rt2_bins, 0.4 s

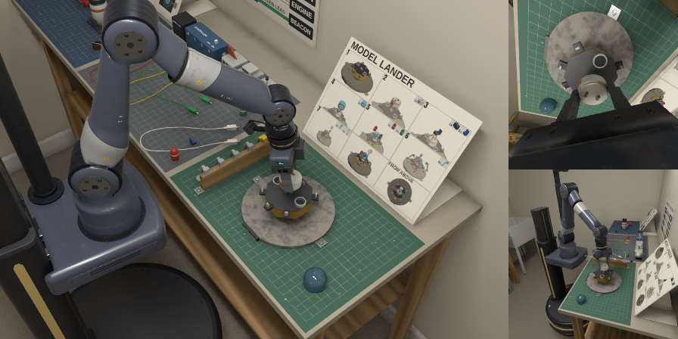R 459 -176 123, 13 -11 -99, 67 75 0, 53. Base. Camera -36 -890 1096, 33 59 -74, 87 -49 -1

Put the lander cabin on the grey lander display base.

0 127 125 120 128 128 128 155 128 128 128
